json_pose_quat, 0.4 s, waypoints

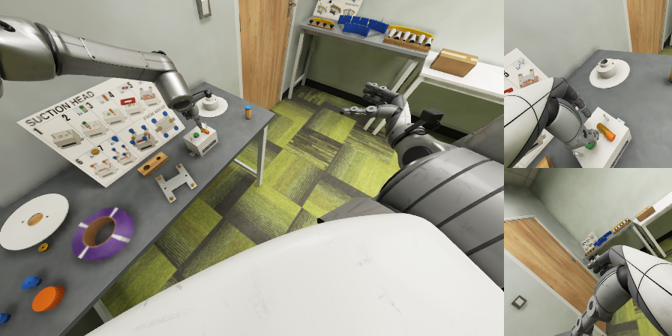R 378 -478 326, 94 30 -17, 31 -95 6, 104, tips 9 -10 133, 25 112 135, 7 113 135, -11 113 131. L 707 -54 134, -1 -14 -99, -100 -8 2, 14, tips 15 -29 135, 16 -72 136, 6 -47 80, -11 -43 72. Base. Head -25 57. Camera 119 -32 613, 50 -23 -84, -42 -91 0
{"right": {"position": [0.378, -0.478, 0.326], "rotation": [0.077, -0.752, -0.142, -0.638], "gripper": 0.104, "thumb": [0.009, -0.010, 0.133], "index": [0.025, 0.112, 0.135], "middle": [0.007, 0.113, 0.135], "ring": [-0.011, 0.113, 0.131]}, "left": {"position": [0.707, -0.054, 0.134], "rotation": [0.056, 0.734, -0.676, 0.043], "gripper": 0.014, "thumb": [0.015, -0.029, 0.135], "index": [0.016, -0.072, 0.136], "middle": [0.006, -0.047, 0.080], "ring": [-0.011, -0.043, 0.072]}, "base": [0.000, 0.000, 0.000], "head": [-0.430, 0.987]}

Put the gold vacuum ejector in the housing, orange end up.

{"right": {"position": [0.378, -0.479, 0.326], "rotation": [0.077, -0.752, -0.142, -0.639]}, "left": {"position": [0.690, -0.069, 0.147], "rotation": [-0.124, 0.579, -0.800, -0.099], "gripper": 0.019, "thumb": [0.014, -0.026, 0.134], "index": [0.016, -0.075, 0.136]}}
